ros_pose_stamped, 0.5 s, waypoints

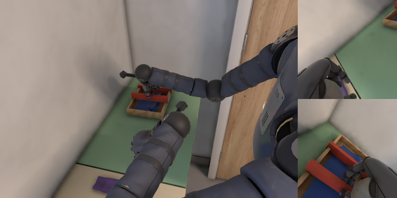R 602 -314 823, 0 -3 -100, 19 -98 3, 9, tips 15 34 124, 24 58 125, 7 57 125, -10 43 56, -22 41 51. L 424 67 882, 0 -9 -100, -100 1 0, 13, tips 15 -27 125, 15 -67 125, 6 -43 74, -10 -40 66, -22 -39 59. Base. Camera 196 466 1444, 38 -71 -59, -90 -43 -6
right_pose: {position: {x: 0.6023, y: -0.3137, z: 0.8228}, orientation: {x: 0.995, y: 0.094, z: -0.002, w: 0.016}}
right_gripper: {position: 0.0086}
right_thumb: {thumb_x: 0.0153, thumb_y: 0.0341, thumb_z: 0.1242}
right_index: {index_x: 0.0242, index_y: 0.0580, index_z: 0.1253}
right_middle: {middle_x: 0.0069, middle_y: 0.0574, middle_z: 0.1248}
right_ring: {ring_x: -0.0098, ring_y: 0.0431, ring_z: 0.0557}
right_little: {little_x: -0.0216, little_y: 0.0414, little_z: 0.0508}
left_pose: {position: {x: 0.4236, y: 0.0672, z: 0.8824}, orientation: {x: 0.701, y: -0.712, z: 0.032, w: 0.032}}
left_gripper: {position: 0.0131}
left_thumb: {thumb_x: 0.0150, thumb_y: -0.0270, thumb_z: 0.1246}
left_index: {index_x: 0.0151, index_y: -0.0670, index_z: 0.1253}
left_middle: {middle_x: 0.0059, middle_y: -0.0431, middle_z: 0.0744}
left_ring: {ring_x: -0.0101, ring_y: -0.0398, ring_z: 0.0658}
left_little: {little_x: -0.0217, little_y: -0.0390, little_z: 0.0592}
base: {forward: 0.0000, left: 0.0000, turn_left: 0.000}

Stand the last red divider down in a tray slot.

right_pose: {position: {x: 0.6023, y: -0.3137, z: 0.8148}, orientation: {x: 0.995, y: 0.095, z: -0.002, w: 0.015}}
right_gripper: {position: 0.0000}
right_thumb: {thumb_x: 0.0179, thumb_y: 0.0659, thumb_z: 0.1097}
right_index: {index_x: 0.0207, index_y: 0.0417, index_z: 0.1183}
right_middle: {middle_x: 0.0047, middle_y: 0.0396, middle_z: 0.1155}
right_ring: {ring_x: -0.0099, ring_y: 0.0434, ring_z: 0.0555}
right_little: {little_x: -0.0212, little_y: 0.0415, little_z: 0.0508}
left_pose: {position: {x: 0.4232, y: 0.0676, z: 0.8831}, orientation: {x: 0.701, y: -0.712, z: 0.032, w: 0.032}}
left_gripper: {position: 0.0130}
left_thumb: {thumb_x: 0.0152, thumb_y: -0.0271, thumb_z: 0.1246}
left_index: {index_x: 0.0148, index_y: -0.0672, index_z: 0.1256}
left_middle: {middle_x: 0.0057, middle_y: -0.0433, middle_z: 0.0747}
left_ring: {ring_x: -0.0102, ring_y: -0.0398, ring_z: 0.0655}
left_little: {little_x: -0.0212, little_y: -0.0388, little_z: 0.0585}
